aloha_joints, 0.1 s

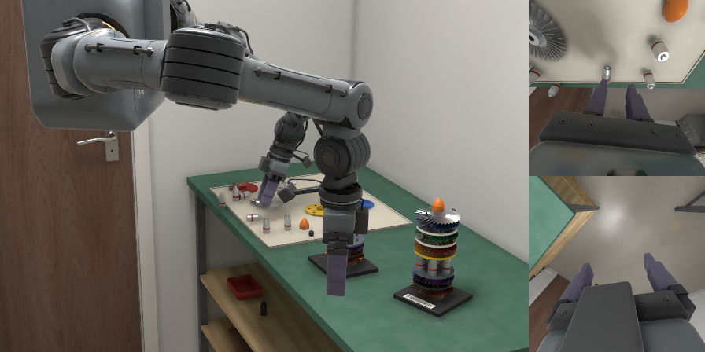R joints 103 47 -117 107 -71 3 149, 464 -266 309, 0 0 -100, 0 -100 0, 94. L joints 36 71 -78 54 -68 9 -91, 225 647 83, -31 -11 -94, 30 -95 1, 34. Torso joints 732. Base. Camera 495 -1453 893, -12 94 -33, 99 13 0
[0.630, 1.232, -1.354, 0.950, -1.184, 0.158, -1.582, 0.37, 1.789, 0.815, -2.034, 1.866, -1.239, 0.056, 2.597, 1.00, 0.732, 0.000, 0.000, 0.000]

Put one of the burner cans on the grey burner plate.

[0.657, 1.095, -1.440, 0.671, -1.241, 0.215, -1.743, 0.37, 1.789, 0.814, -2.034, 1.865, -1.239, 0.057, 2.597, 1.00, 0.732, 0.000, 0.000, 0.000]
